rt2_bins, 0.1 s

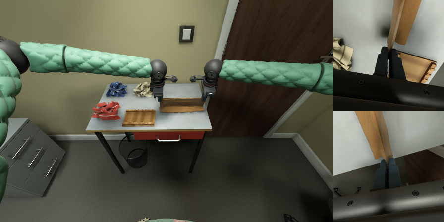R 748 -218 891, 19 0 -98, 98 2 19, 3. L 741 39 893, 18 -1 -98, -98 0 -18, 6. Base. Head 0 46. Camera 145 -2 1415, 69 0 -72, 0 -100 0

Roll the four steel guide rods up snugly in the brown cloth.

0 119 128 124 128 116 128 242 119 128 123 129 115 128 242 128 128 128 128 128
